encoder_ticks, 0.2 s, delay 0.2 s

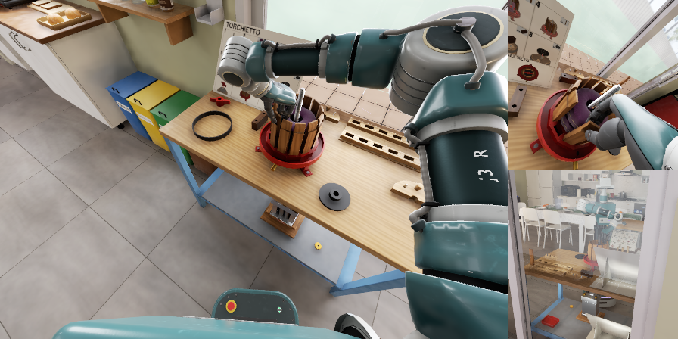R joints 106 12 -110 83 77 -103 129, 595 -38 188, 1 -6 -100, 46 -89 6, 5, tips 14 37 125, 23 57 125, 6 58 125, -10 43 56, -22 41 51. Torso joints 624. Base. Camera 127 3 575, 58 4 -82, 6 -100 0
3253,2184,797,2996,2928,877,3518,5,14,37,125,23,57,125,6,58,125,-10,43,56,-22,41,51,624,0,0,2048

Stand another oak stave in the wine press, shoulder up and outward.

3259,2186,801,2998,2931,871,3516,10,14,34,125,24,60,126,6,61,125,-10,44,56,-22,41,51,624,0,0,2048
